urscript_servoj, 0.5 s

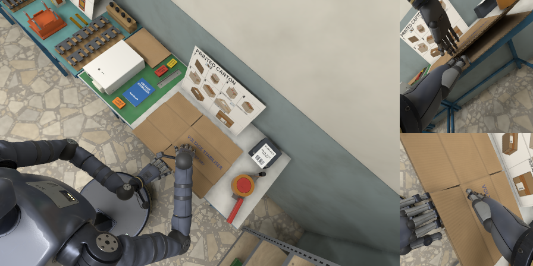R joints 22 37 -29 107 40 -92 12, 460 -240 894, -35 -16 -92, 86 34 -39, 29, tips 55 104 75, 27 142 99, 4 154 102, -18 145 97, -40 122 87. L joints 26 -3 -90 90 -25 -83 80, 360 -174 830, 26 -6 -96, -94 22 -26, 29, tips 55 -104 74, 27 -144 96, 4 -152 104, -17 -144 99, -40 -123 85. Torso joints 786. Base. Camera 309 -294 1969, 30 6 -95, 56 -82 13
servoj([0.3916, 0.6525, -0.5124, 1.8620, 0.7032, -1.6029, 0.2060]) # right
rq_move(179) # right
set_thumb([0.055, 0.104, 0.075]) # right
set_index([0.027, 0.142, 0.099]) # right
set_middle([0.004, 0.154, 0.102]) # right
set_ring([-0.018, 0.145, 0.097]) # right
set_little([-0.040, 0.122, 0.087]) # right
servoj([0.4582, -0.0569, -1.5706, 1.5722, -0.4364, -1.4409, 1.3985]) # left
rq_move(178) # left
set_thumb([0.055, -0.104, 0.074]) # left
set_index([0.027, -0.144, 0.096]) # left
set_middle([0.004, -0.152, 0.104]) # left
set_ring([-0.017, -0.144, 0.099]) # left
set_little([-0.040, -0.123, 0.085]) # left
set_torso([0.786])
set_base([0.000, 0.000, 0.0000])

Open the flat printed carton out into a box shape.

servoj([0.4836, 0.6915, -0.4855, 1.7858, 0.8289, -1.6889, 0.0853]) # right
rq_move(198) # right
set_thumb([0.055, 0.104, 0.074]) # right
set_index([0.027, 0.143, 0.097]) # right
set_middle([0.015, 0.139, 0.115]) # right
set_little([-0.040, 0.123, 0.085]) # right
servoj([0.5889, -0.0910, -1.4929, 1.5425, -0.0385, -1.4863, 1.3012]) # left
rq_move(180) # left
set_index([0.027, -0.144, 0.097]) # left
set_middle([0.004, -0.153, 0.102]) # left
set_ring([-0.019, -0.148, 0.093]) # left
set_little([-0.040, -0.123, 0.084]) # left
set_base([0.000, 0.000, 0.0006])
